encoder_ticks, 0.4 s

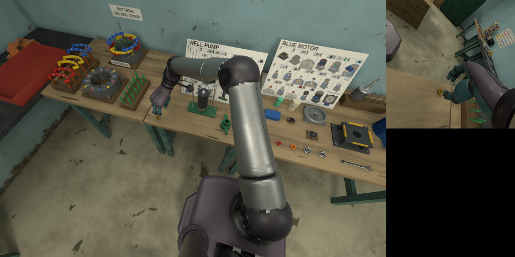R joints -29 62 25 61 17 70 -130, 415 459 114, 5 19 -98, -95 31 1, 31, tips 15 24 124, 23 69 126, 6 70 125, -10 40 66, -21 39 59. Torso joints 670. Base. Head 17 61. Camera 5 175 777, 46 14 -88, 29 -96 0
1719,2756,2328,2742,2239,2849,571,31,15,24,124,23,69,126,6,70,125,-10,40,66,-21,39,59,670,0,0,2048,2237,2743

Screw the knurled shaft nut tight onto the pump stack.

1636,2911,2309,2535,2219,2888,631,31,16,24,124,24,69,126,6,69,125,-10,40,67,-21,39,59,670,0,0,2048,2237,2743
